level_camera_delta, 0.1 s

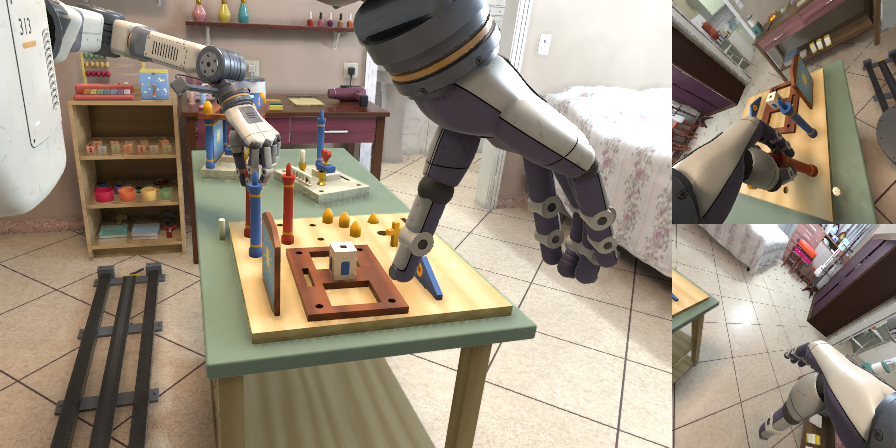R 109 152 325, 0 100 0, 97 0 26, 96, tips 15 -12 123, 21 106 124, 4 106 125, -13 107 122, -28 104 102. L -146 309 949, 0 100 0, -71 0 70, 12, tips 15 -31 125, 24 -56 126, 6 -60 126, -10 -40 66, -21 -39 60. Base. Camera 439, 2 38 93, 100 -5 0

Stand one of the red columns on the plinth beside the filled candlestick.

R500500500 L500500500500500500488t500494498i500503499m500501499r500500500l500500500 B500500500
